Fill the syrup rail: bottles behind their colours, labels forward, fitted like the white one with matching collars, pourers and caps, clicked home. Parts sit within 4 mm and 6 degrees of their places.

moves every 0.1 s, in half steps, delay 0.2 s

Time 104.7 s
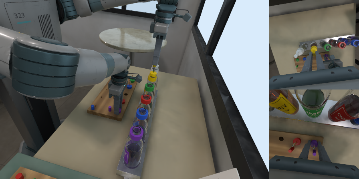C535 R490633387500600500477500403031e460535313 L528572405500600499477499403015e512506489

hold
R498478500 L498510498
R498450498 L498518500
R500410488 L496518499
R502382472e480424473 L496510499500500500510
R509368441e464414454 L496500499500500500509
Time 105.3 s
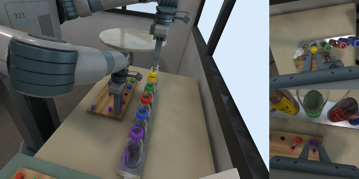C535 R490629387500600500477500403031e460534313 L529574405500600500477500403015e512507488

R518366408
R524372382
R526380366 L496492497
R527386359 L496478497
R530392355 L496464499
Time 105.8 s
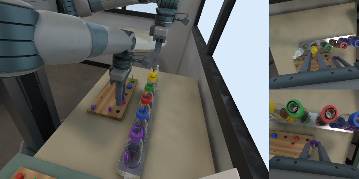C535 R494605373501600500477500403031e453518303 L528575405500600499477499403024e513508489

R530392353e430458439 L498466500
R531396351e437460450 L498476502500500500476
R533400351e445466459
R536410354e454476467 L498496502
R535436374e473488480 L498504500
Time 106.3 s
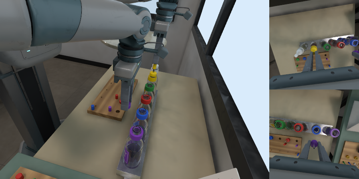C535 R500586347500600501477501403031e438509288 L528570404500600499477499403010e512506488

R533464400 L498514500
R526494435 L498532502
R520512465 L498544502e507522495
R512518486 L498542502e505516495
R509518495 L498536502e505514495
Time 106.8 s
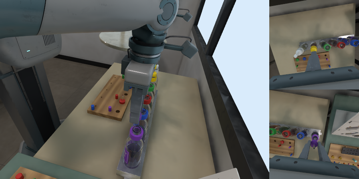C535 R507575323500600501477501403031e432506283 L528572404500600500477499403000e512506488

L500518502
L500496502
L497474504
L495458507
L483458522
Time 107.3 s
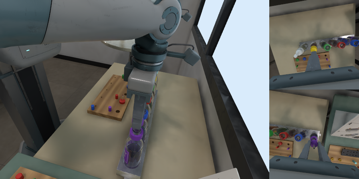C535 R509578322500600500477500403031e433508284 L528572404500600500477500403000e512506488

L465478541500500500510
L449526567
L441570584500500500527e491534584
L435604595
L432620599500500500518
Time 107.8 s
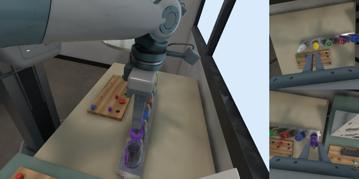C535 R509578322500600500477500403031e432508283 L524569411500600500477500403024e511504494

L430626601
L428630598
L431634595e480570582
L434636587
L445626573
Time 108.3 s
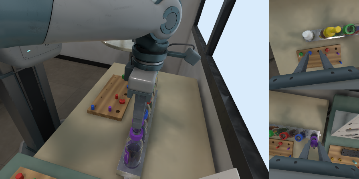C535 R509578322500600500477500403031e432508283 L511593430500600500477500403047e508516513

L457610554
L473582532
L485558516
L493534507
L496520501
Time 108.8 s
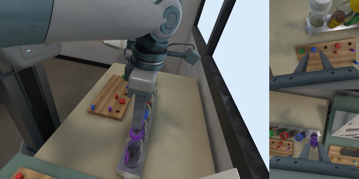C535 R509578322500600500477500403031e433508283 L502615441500600500477500403047e504528524

hold
hold
L498500500
hold
hold
R498508500 L498528500
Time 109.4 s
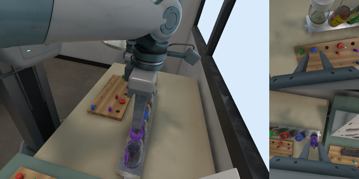C535 R509578322500600500477500403031e433508283 L502619442500600500477500403047e504531525

R498520500 L500556498
R498532500 L500578498
R498536500 L500580498e509538481
R498534500 L498560500e506528485
R496528499 L498536502500500500460
R496518501 L496514501500500500460
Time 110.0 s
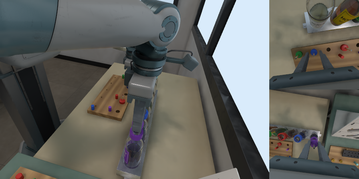C535 R509582322500600500477500403031e433510283 L502629442500600500477500403047e505536523

R496510501500498500510 L498502502500500500464
hold
R498500500
hold
R498496500
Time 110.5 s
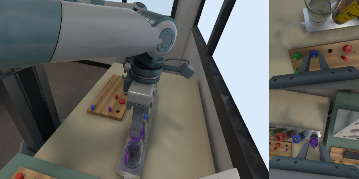C535 R509586322500600500477500403041e433512283 L502633442500600500477500403031e505538522

hold
hold
hold
R498498502
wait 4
R498498502
hold
hold
R498484502
R498472502
R500470502
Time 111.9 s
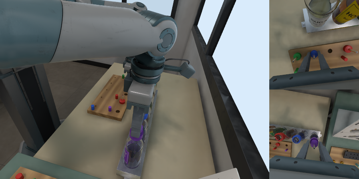C535 R509585322500600500477500403041e433512283 L502633442500600500477500403031e505538522

R498478500500500500471
R498488500
R498496500 L498496502
R498504500 L498476502
R498514500 L498450500
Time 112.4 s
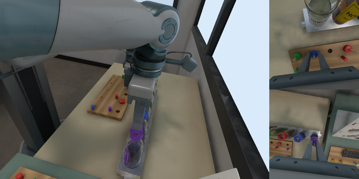C535 R509582322500600500477500403012e433510283 L502633442500600500477500403031e505538522

R498530500 L500414490
R496542499 L498390473
R496546499 L502380436e523436443
R496542499 L506384396e537430400
R496522499 L510396364
